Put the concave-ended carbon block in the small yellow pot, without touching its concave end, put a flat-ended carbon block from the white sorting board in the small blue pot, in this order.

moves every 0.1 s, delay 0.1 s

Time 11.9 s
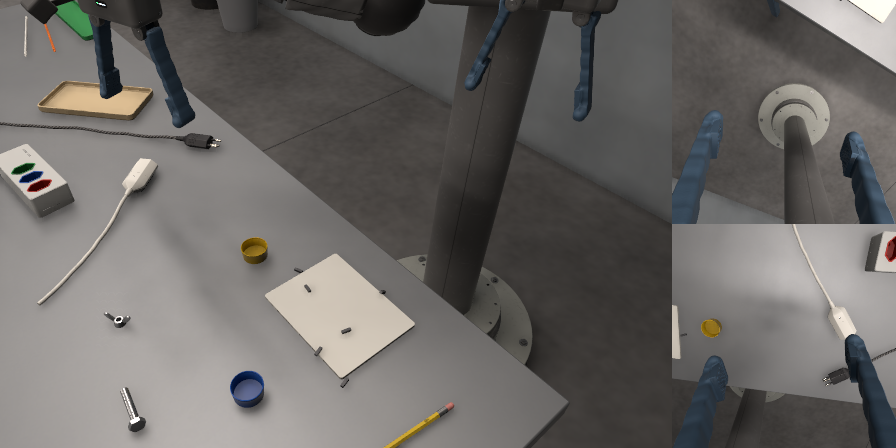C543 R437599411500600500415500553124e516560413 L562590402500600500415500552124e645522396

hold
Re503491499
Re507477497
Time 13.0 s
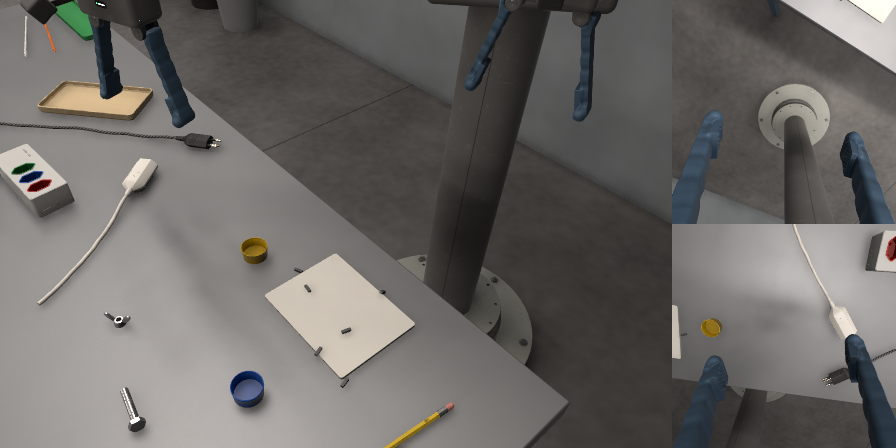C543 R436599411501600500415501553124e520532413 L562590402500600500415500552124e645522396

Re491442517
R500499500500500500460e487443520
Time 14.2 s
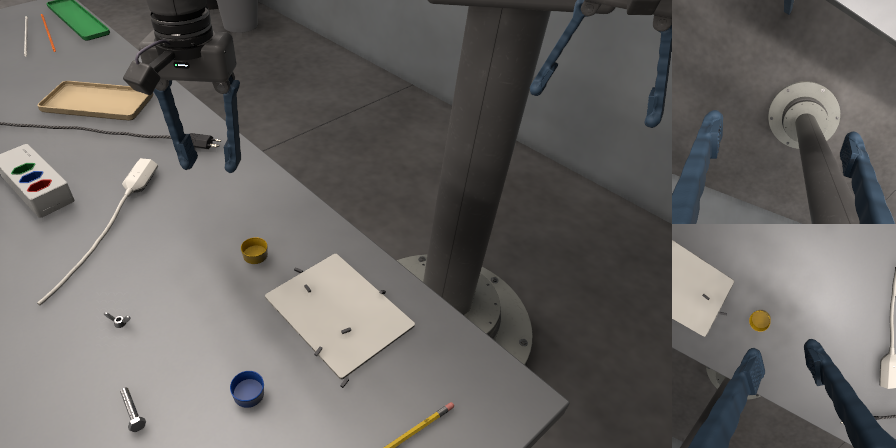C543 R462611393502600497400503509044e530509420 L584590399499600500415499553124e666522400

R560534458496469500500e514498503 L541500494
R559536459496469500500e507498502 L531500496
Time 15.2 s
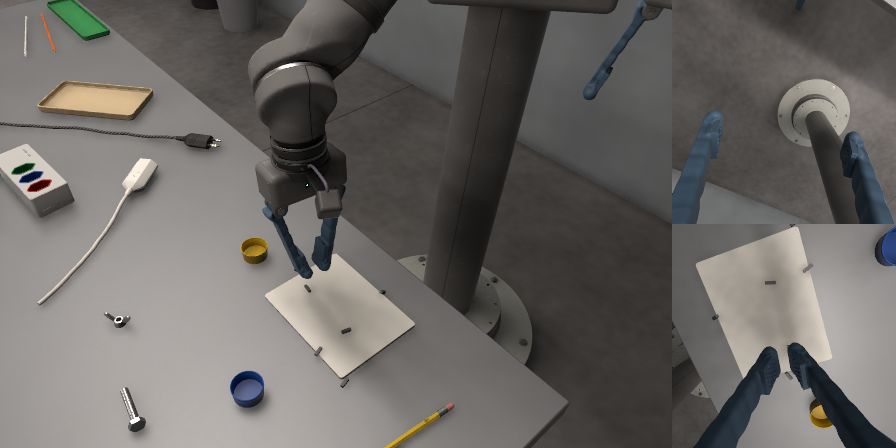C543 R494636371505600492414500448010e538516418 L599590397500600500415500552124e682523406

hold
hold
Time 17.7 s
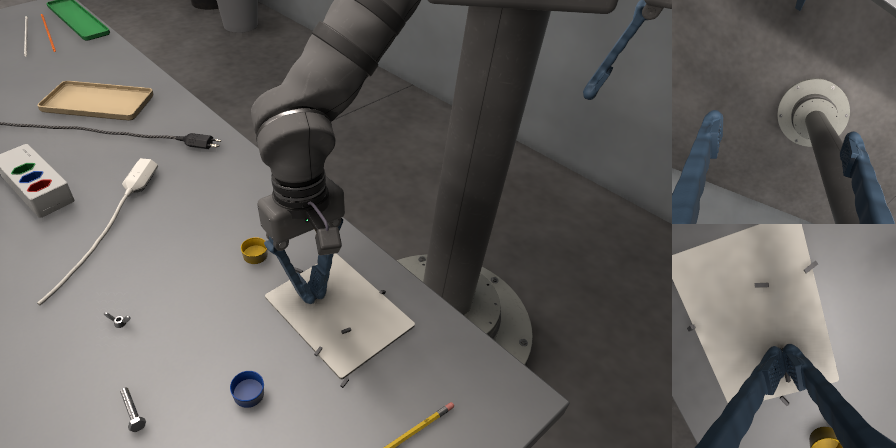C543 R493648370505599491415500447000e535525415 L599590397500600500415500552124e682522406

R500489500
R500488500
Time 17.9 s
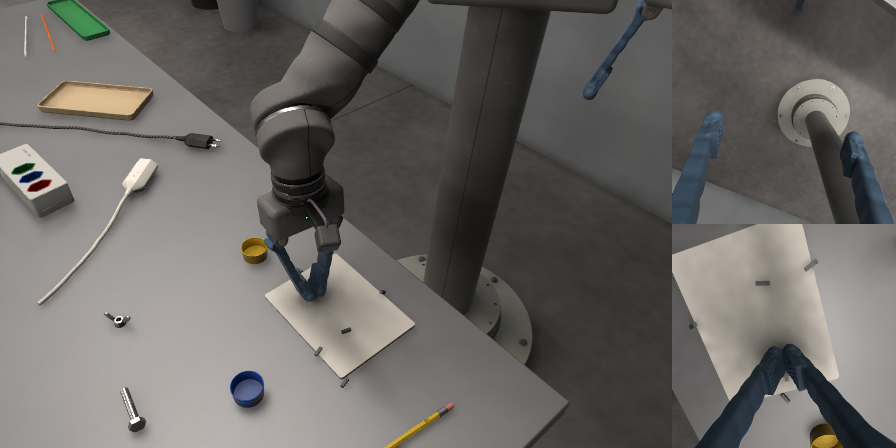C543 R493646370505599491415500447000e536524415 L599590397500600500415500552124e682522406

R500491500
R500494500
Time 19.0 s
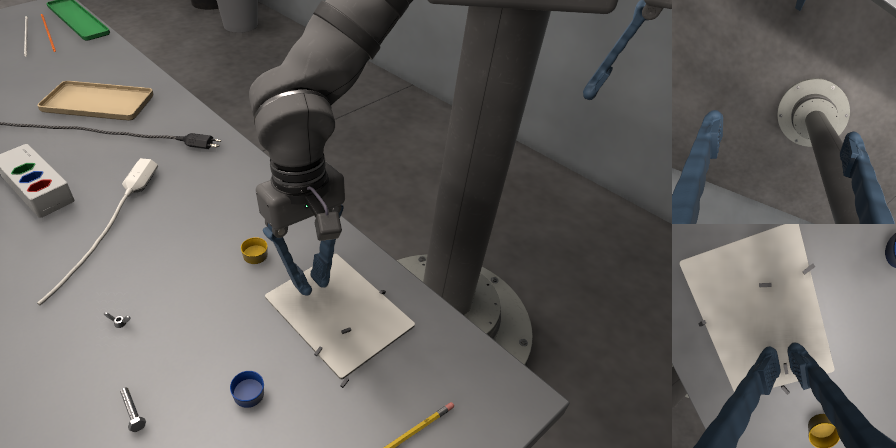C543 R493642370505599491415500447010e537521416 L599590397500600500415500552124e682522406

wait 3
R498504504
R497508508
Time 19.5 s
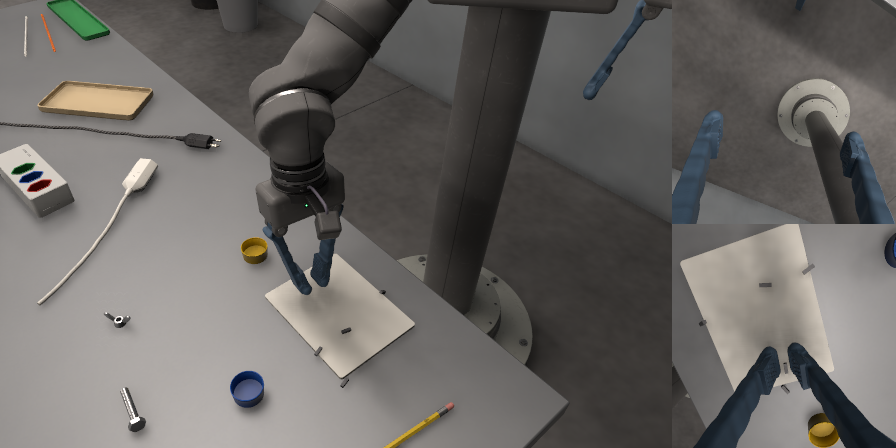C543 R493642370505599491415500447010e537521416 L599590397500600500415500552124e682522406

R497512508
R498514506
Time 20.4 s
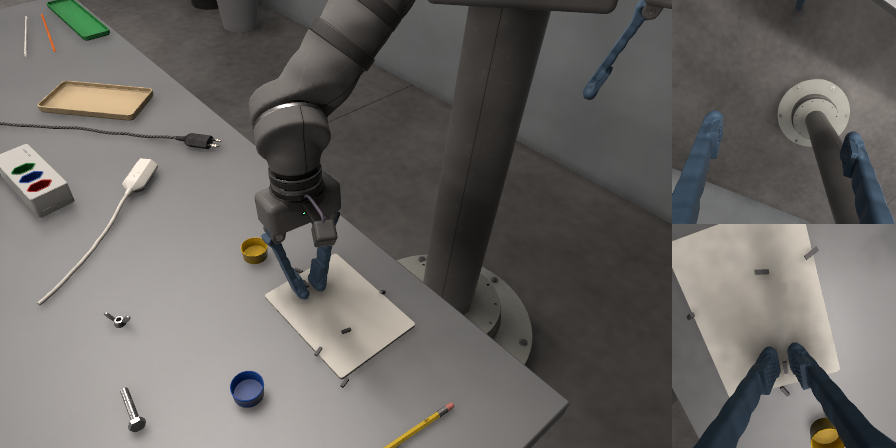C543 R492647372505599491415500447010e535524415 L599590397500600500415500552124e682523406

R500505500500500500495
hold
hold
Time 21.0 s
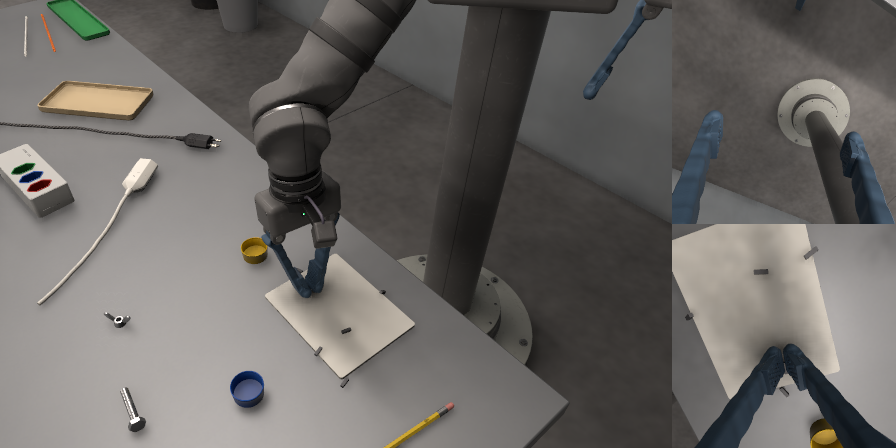C543 R492648372505599491415500447001e535525415 L599590397500600500415500552124e682522406

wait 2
R501500500
R501496500
R500490501500499499500
R497484503500496500500
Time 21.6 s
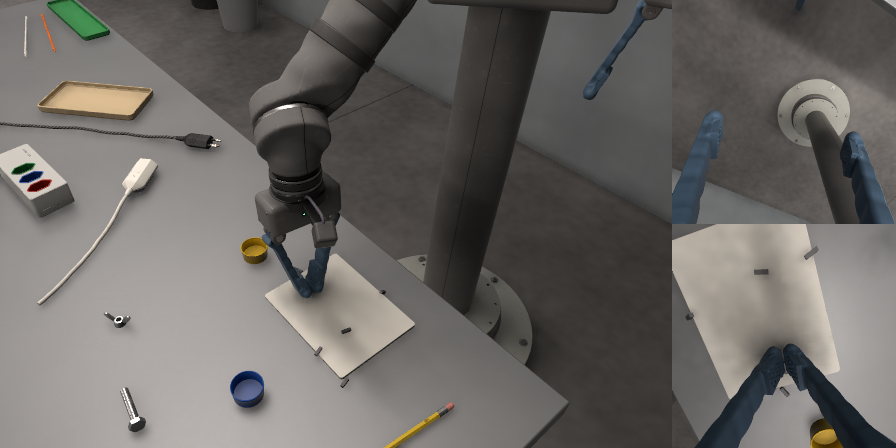C543 R492647372505599491415500447001e535524415 L599590397500600500415500552124e682522406

R489479510500487500500
R480476518500477500500
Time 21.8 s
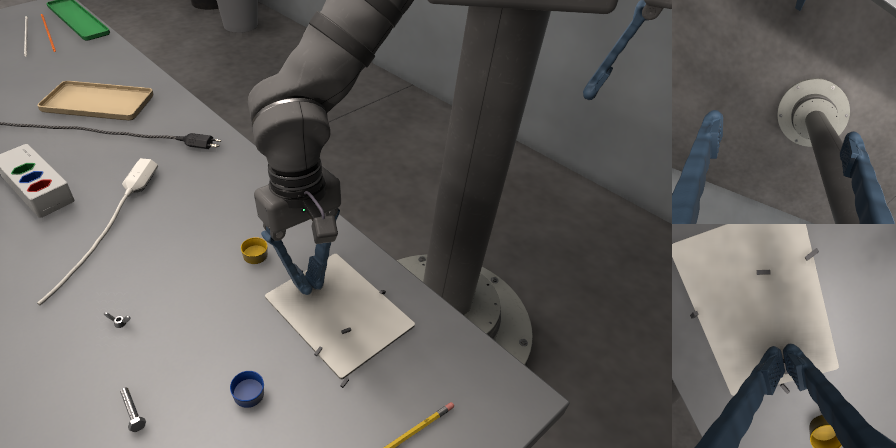C543 R492645372506599491416500446001e535523416 L599590397500600500415500552124e682522406

R470480527500468500500e473476504
R463486534500463500500e466481504
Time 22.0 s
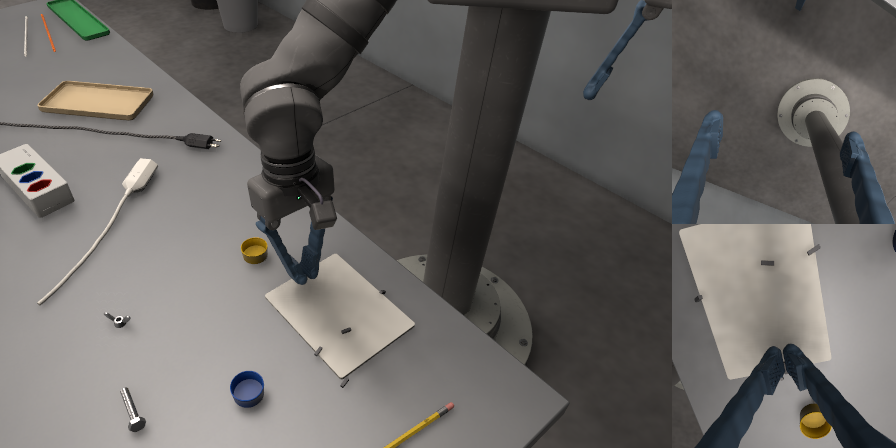C543 R489642375506599492422500438001e533519416 L599590397500600500415500552124e682523406

R462498536501462500500e463489502
R464507534501464500500e462497500
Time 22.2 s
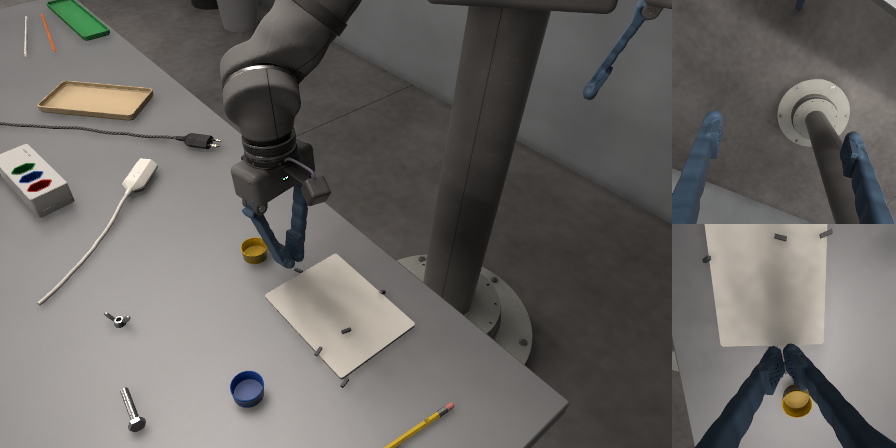C543 R484639380507599493436499423001e528515417 L599590397500600500415500552124e682523406

R474513525500471499500e470505499
R483515516500479499500
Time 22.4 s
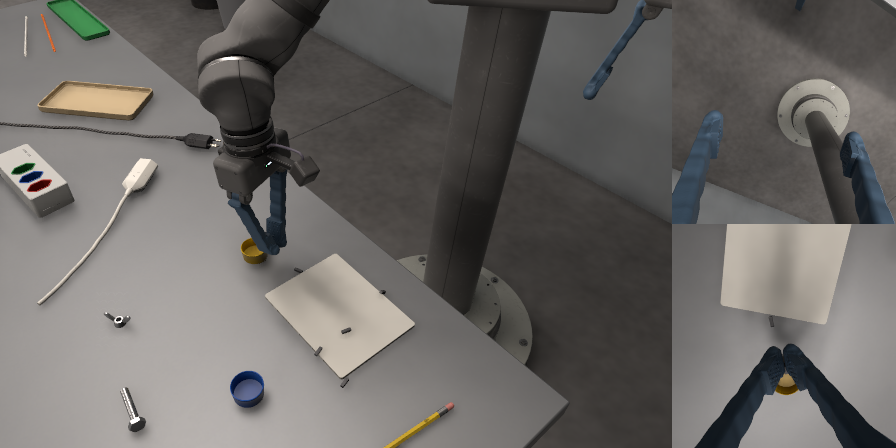C543 R477639385509599495453500412001e522514417 L599590397500600500415500552124e682523406

R492511508500488500500
hold
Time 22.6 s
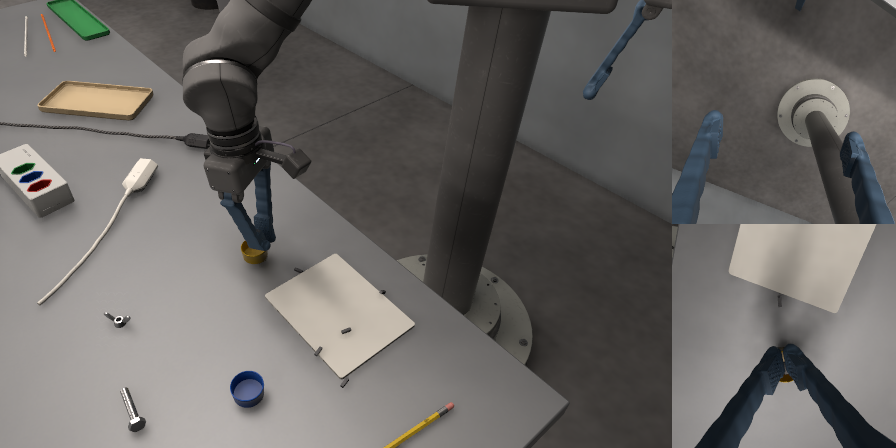C543 R474642389510599496466500406001e517515417 L599590397500600500415500552124e682523406

hold
hold
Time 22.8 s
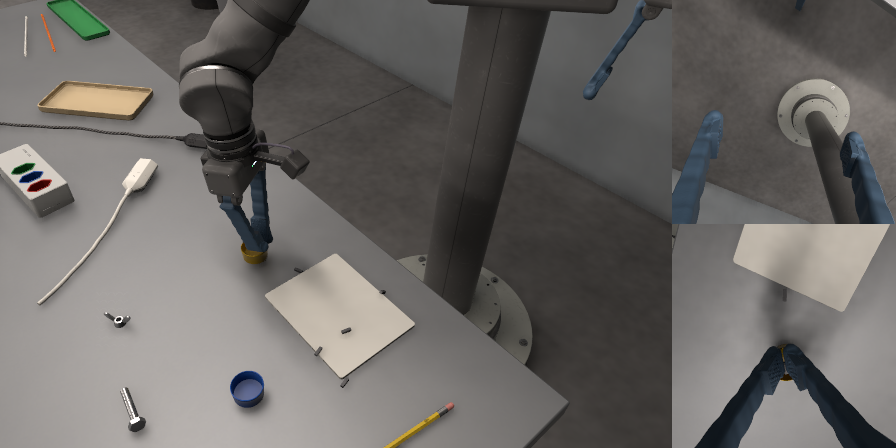C543 R473643389510599497470500404001e516516417 L599590397500600500415500552124e682523406

hold
R500500500500500500504
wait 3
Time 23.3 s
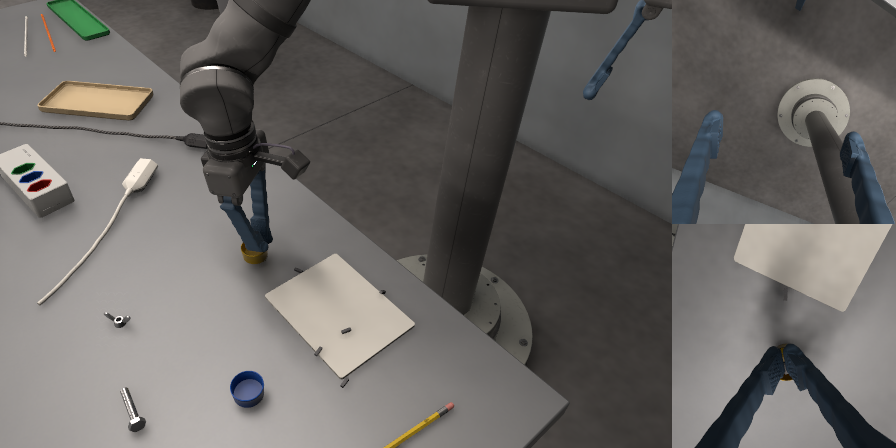C543 R473643390510599497471500404001e516516417 L599590397500600500415500552124e682522406

hold
hold
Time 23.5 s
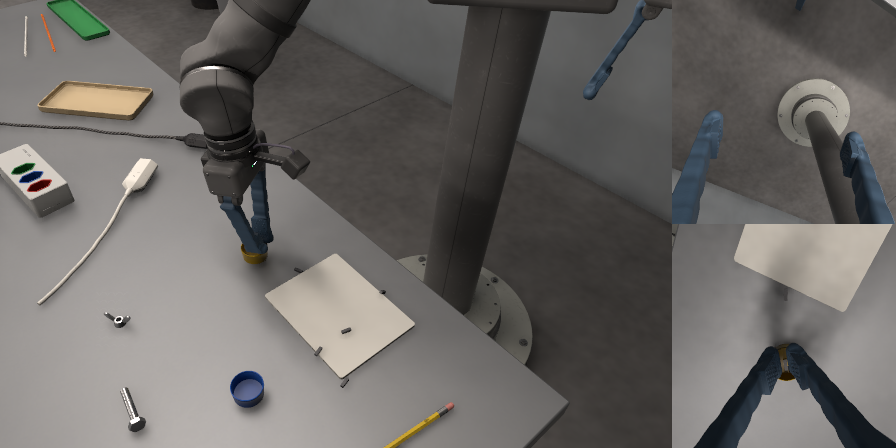C543 R473643390510599497471500404010e516516417 L599590397500600500415500552124e682522406

hold
hold
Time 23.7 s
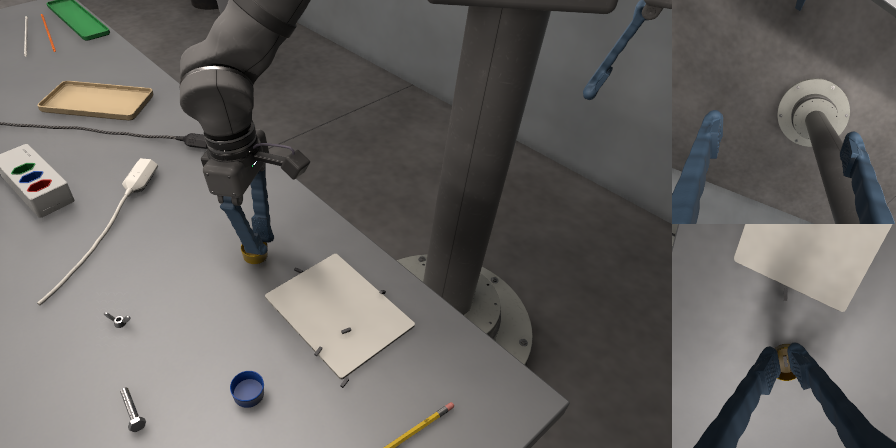C543 R473643390510599497471500404010e516516417 L599590397500600500415500552124e682522406

R502495497500497500500e509501499
R507489493500494500500e518501499
R517484482500487500500
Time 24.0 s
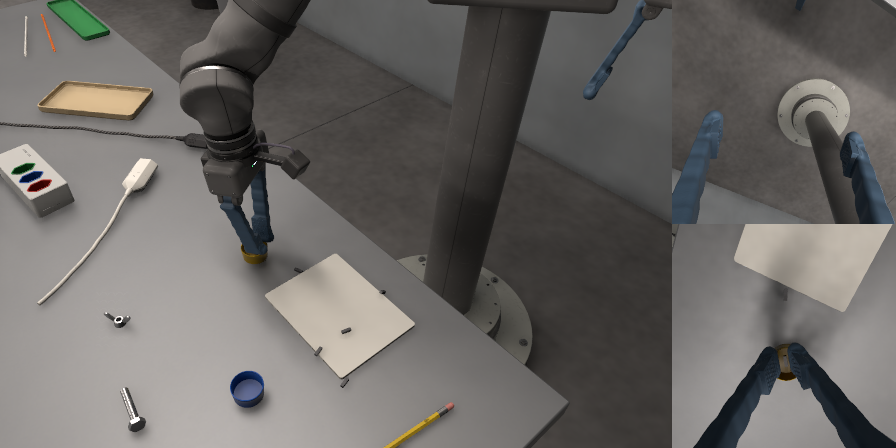C543 R473643389510599497471500404010e517516417 L599590397500600500415500552124e682522406

R528482471500481501500
R539483460500476501500
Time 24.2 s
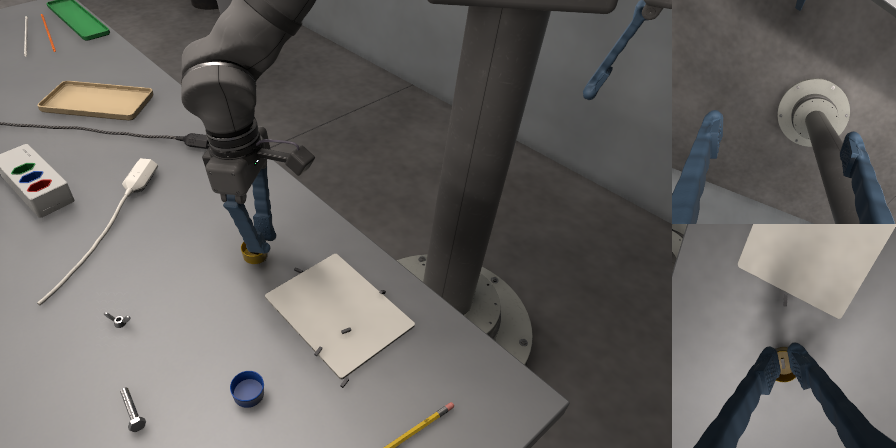C543 R475641387510599497477500403010e521516416 L599590397500600500415500552124e682522406

R546486453500473500500
R550490449500471500500
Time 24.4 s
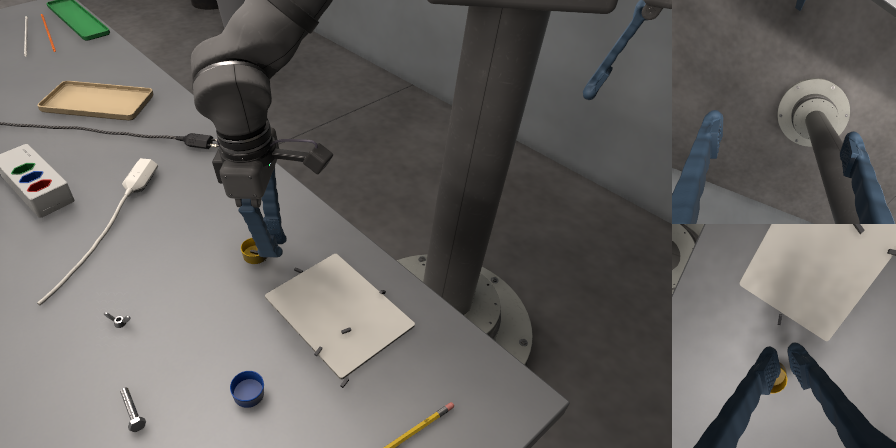C543 R483637380510600499493500400010e528517417 L599590397500600500415500552124e682522406

R551494448500470500500
R550498451500471500500
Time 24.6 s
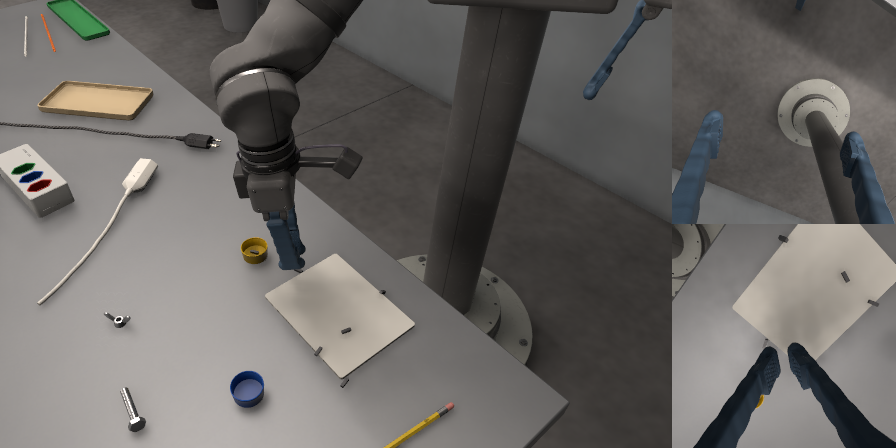C543 R491635371510600501509500400010e532519416 L599590397500600500415500552124e682522406

R545501455500474499500
R535503465500480499500
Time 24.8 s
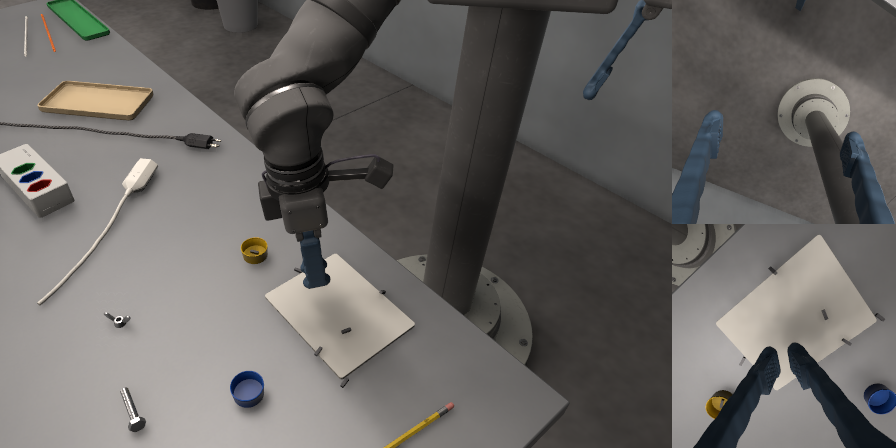C543 R497635365509600502522500402010e533521416 L599590397500600500415500552124e682522406

R525504475500486499500
R515504486499492499500
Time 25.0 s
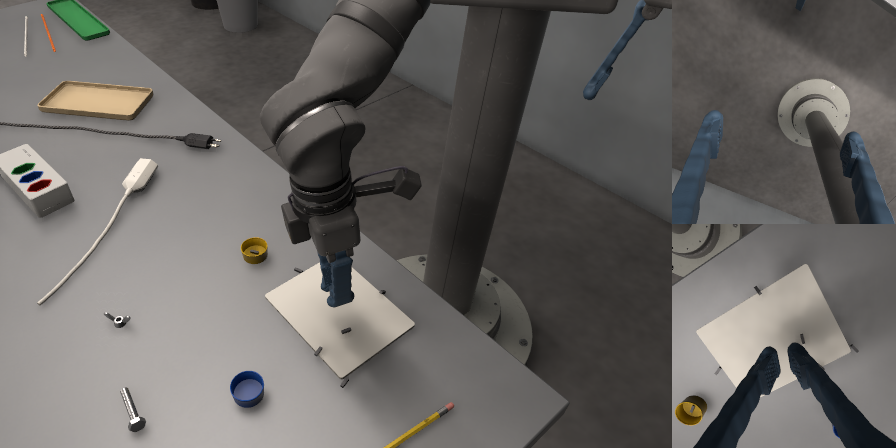C543 R503635359509599504535501406010e535525415 L599590397500600500415500552124e682522406

hold
hold
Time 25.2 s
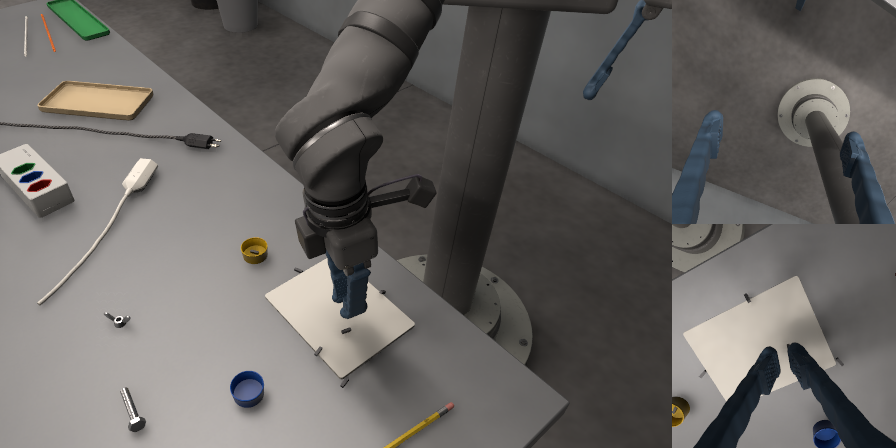C543 R506636356509599505540501408010e535527415 L599590397500600500415500552124e682522406

hold
R500500500500500500500
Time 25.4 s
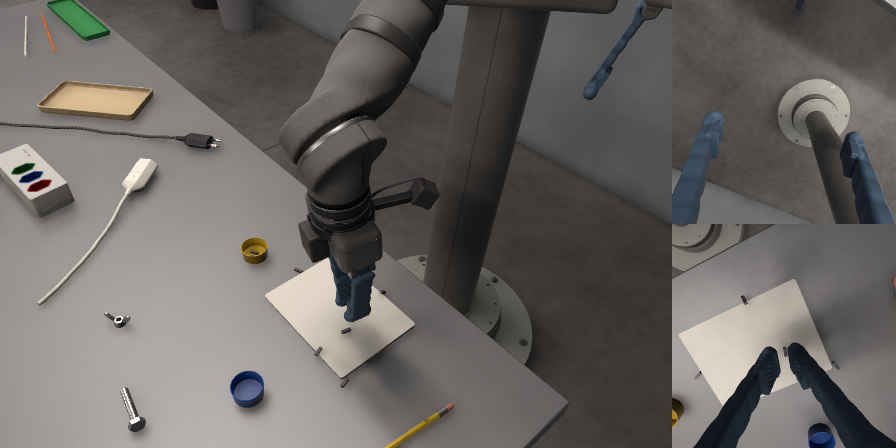C543 R507636355510599504541500409010e535527414 L599590397500600500415500552124e682522406

hold
hold
R500507500
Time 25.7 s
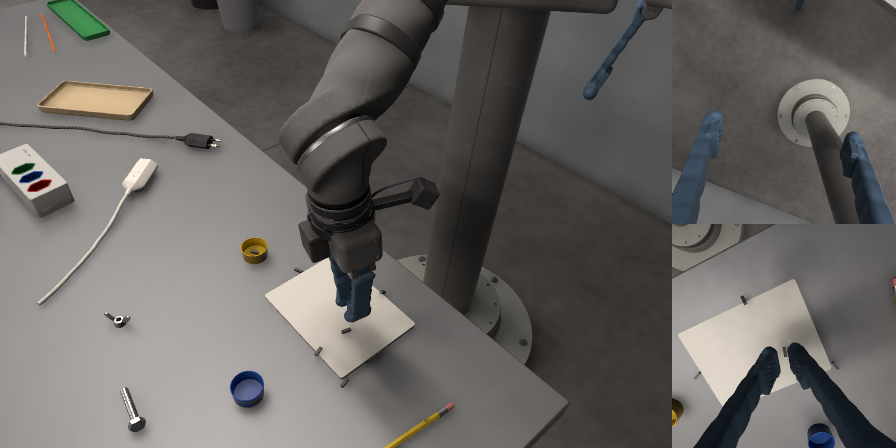C543 R507636355510599504541500409010e535527414 L599590397500600500415500552124e682522406

R500515500e501513498
R500522501e503520497
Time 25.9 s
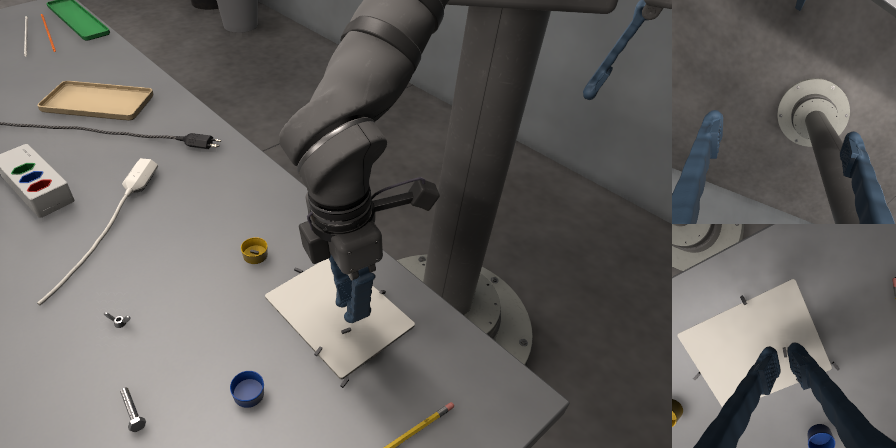C543 R507637355510599504541500409010e535528414 L599590397500600500415500552124e682523406

R500524501e503521497
R500522501
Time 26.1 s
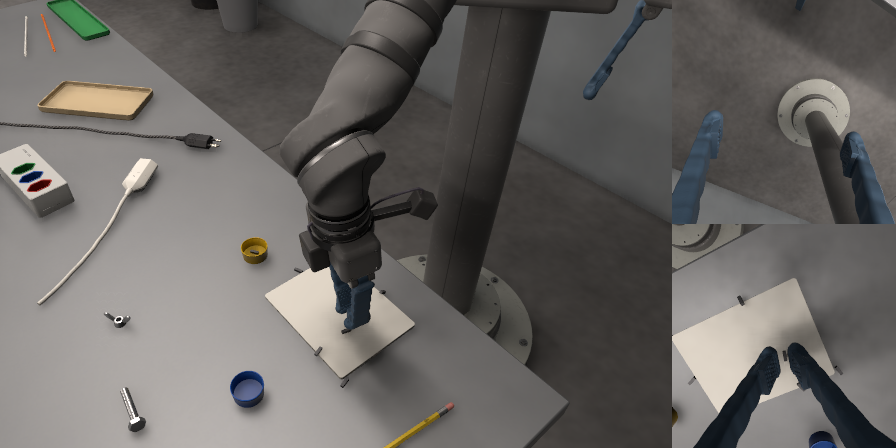C543 R507641355510599505541500409010e535531414 L599590397500600500415500552124e682523406

R500518500
R500513500
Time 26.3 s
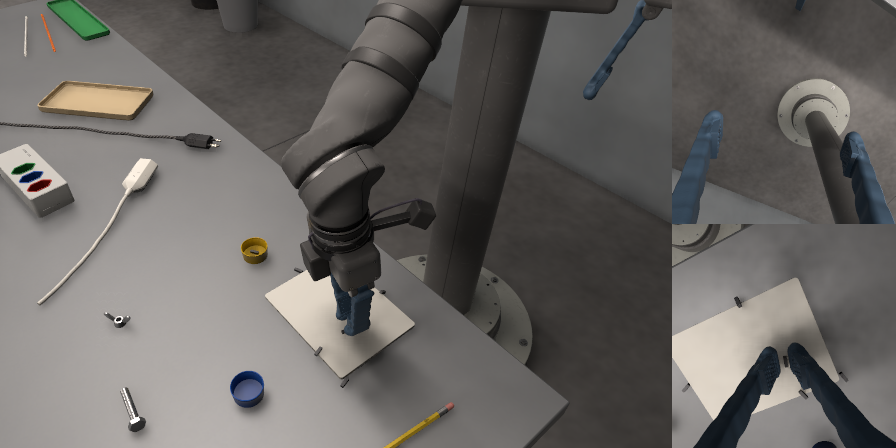C543 R507645355510599505541500409010e535534413 L599590397500600500415500552124e682522406

R500510500
hold
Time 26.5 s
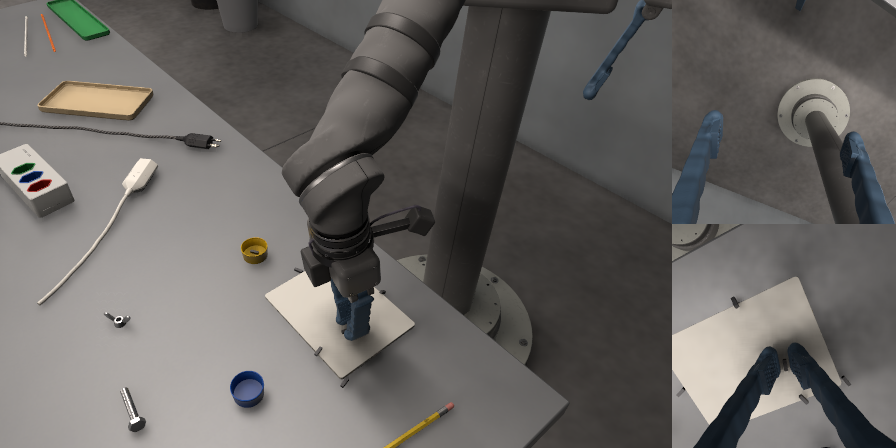C543 R507647355510599505541500409010e535536413 L599590397500600500415500552124e682522406

hold
hold
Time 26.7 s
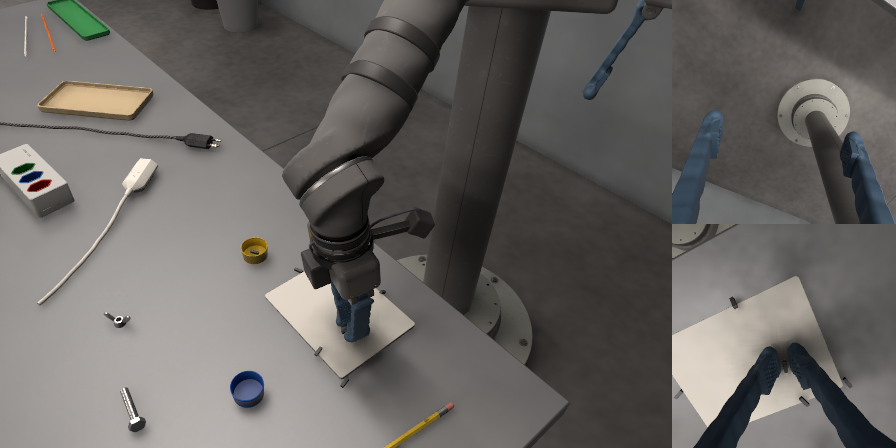C543 R507647355510599504541500409010e535536413 L599590397500600500415500552124e682522406

R500503500500500500495
R500504500500500500495
R499505500500500500495
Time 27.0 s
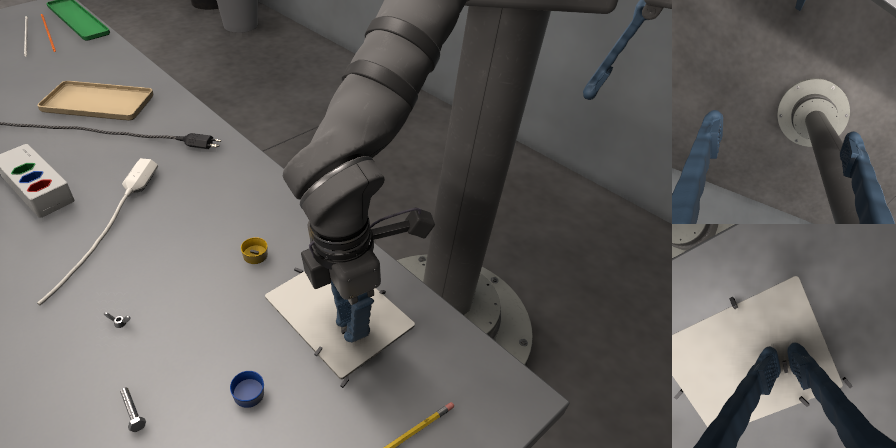C543 R507647355510599504541500409010e535536413 L599590397500600500415500552124e682522406

hold
hold
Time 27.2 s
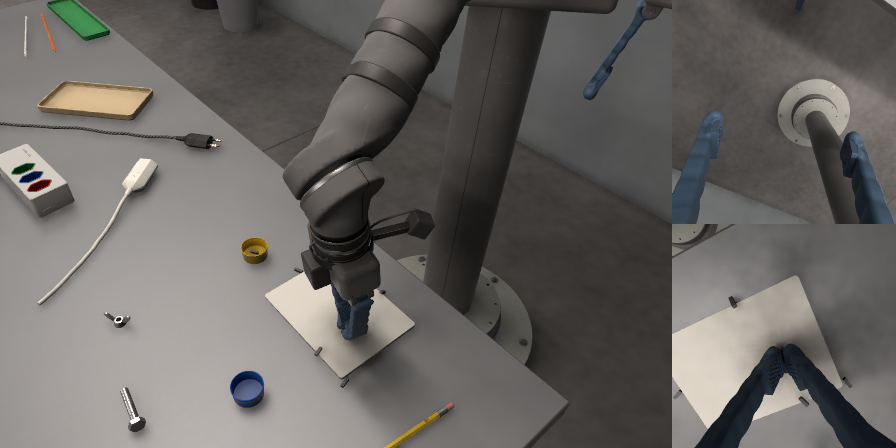C543 R507648355509599504541500409001e535537413 L599590397500600500415500552124e682522406

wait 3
R500500501
R500496501
R499490500
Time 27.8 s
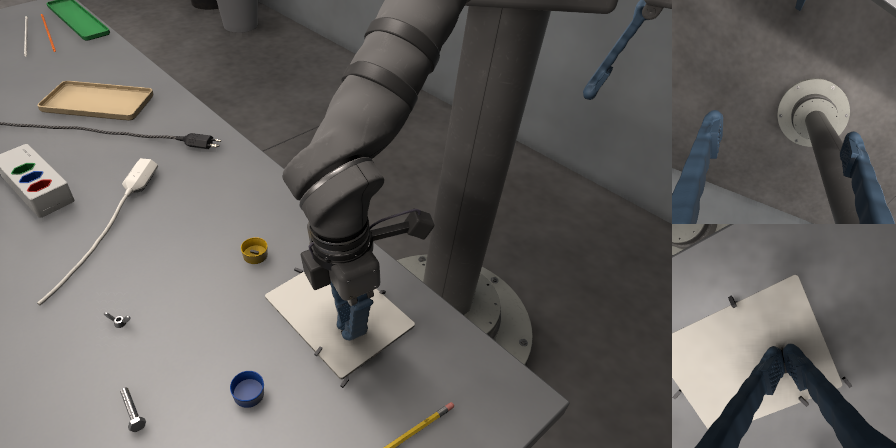C543 R507648355509599504541500409001e535537413 L599590397500600500415500552124e682522406

R497484497499500500500
R488480490498500501500
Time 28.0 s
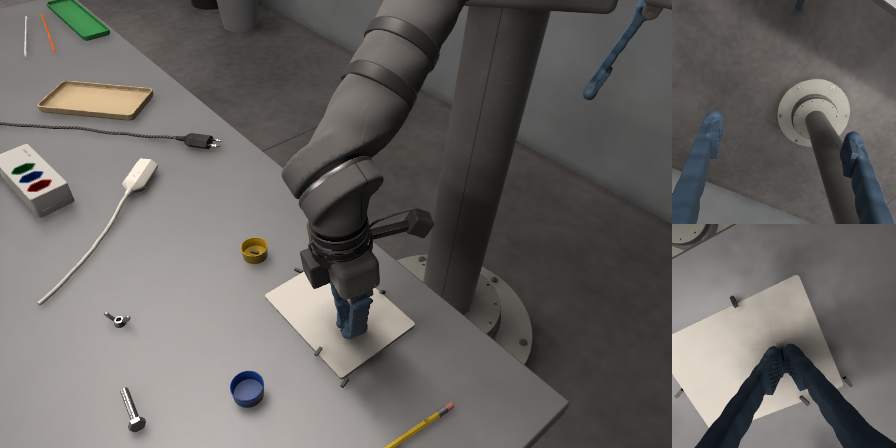C543 R507646355510599504541500409001e535535413 L599590397500600500415500552124e682522406

R477478483496500501500
R465480475494500501500e479503497
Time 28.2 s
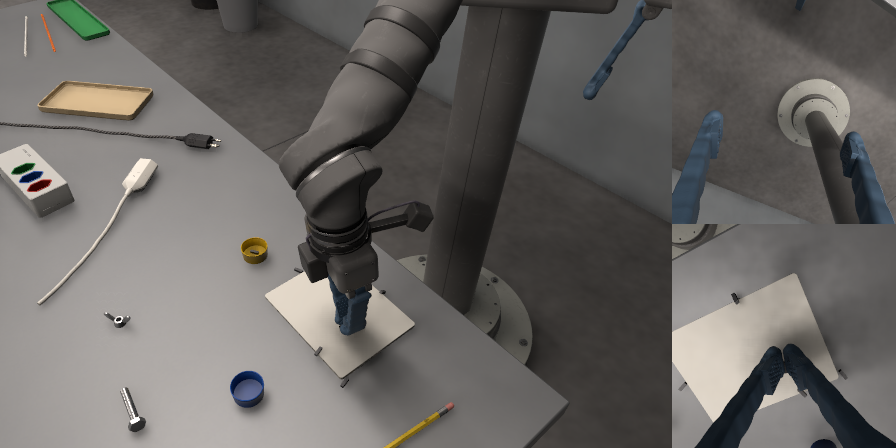C543 R506644354509600503541499409001e535534413 L599590397500600500415500552124e682522406

R457484469493500502500e474514496
R453491465493500502500e469526495
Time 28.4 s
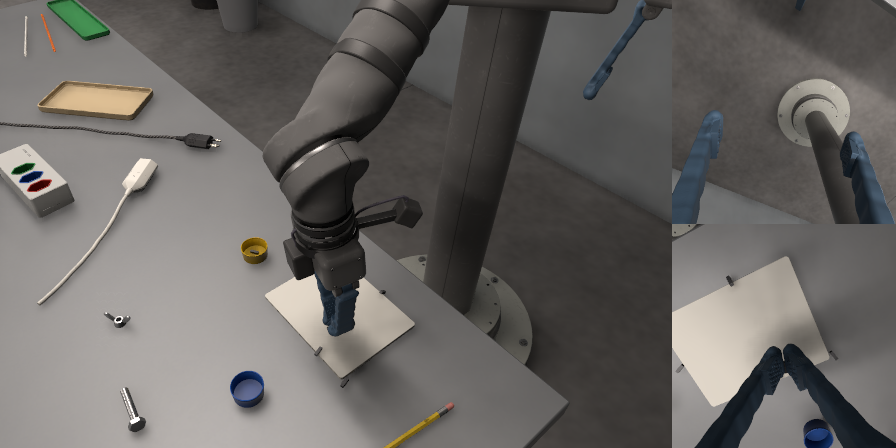C543 R501640351509600501541497409001e532534413 L599590397500600500415500552124e682523406

R452497464492500502500e464534496
R454504466492500502500
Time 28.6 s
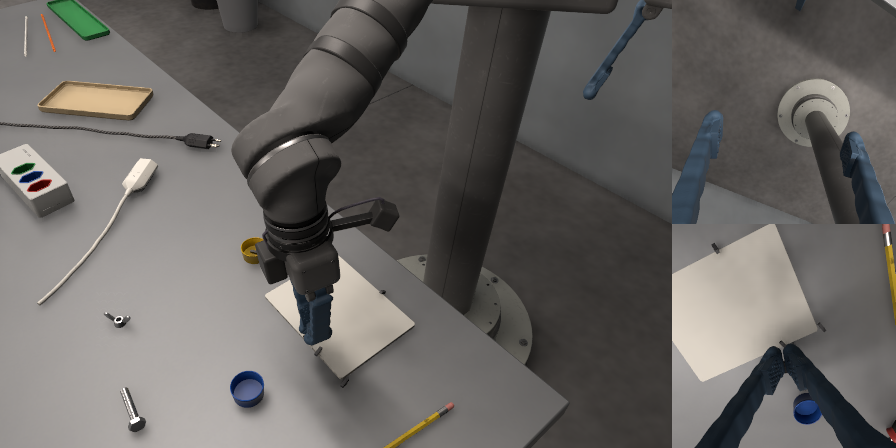C543 R493638345507600497541494409001e527538412 L599590397500600500415500552124e682523406

R459510470493500502500
R470514478494500501500
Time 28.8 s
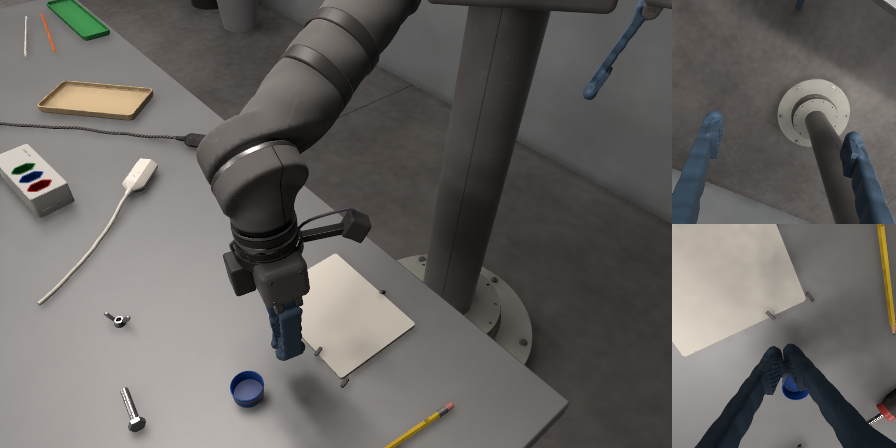C543 R486638339506600493541491409001e520544412 L599590397500600500415500552124e682523406

R481515486495500501500e478525503
R490511492e491516502
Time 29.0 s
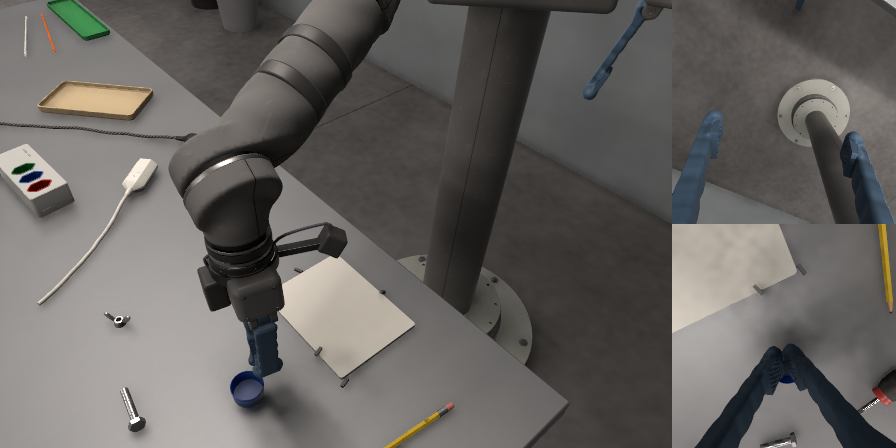C543 R480640335506599490541489410001e513549412 L599590397500600500415500552124e682523406

hold
hold
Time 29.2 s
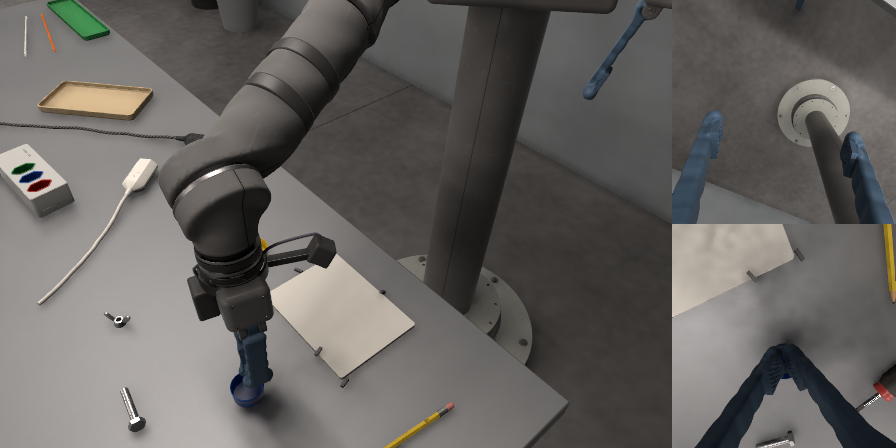C543 R478642334505599488541487410001e511553413 L599590397500600500415500552124e682523406

hold
hold
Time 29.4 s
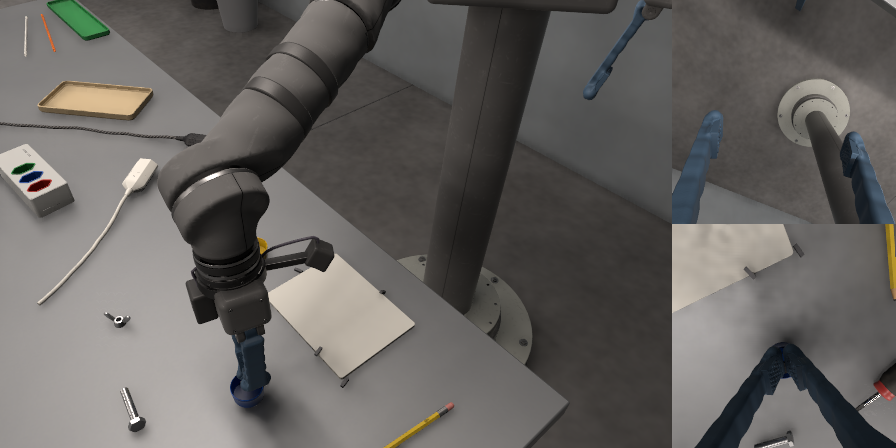C543 R477643333505599487541486410001e510554413 L599590397500600500415500552124e682523406

R500500500500500500506
hold
hold
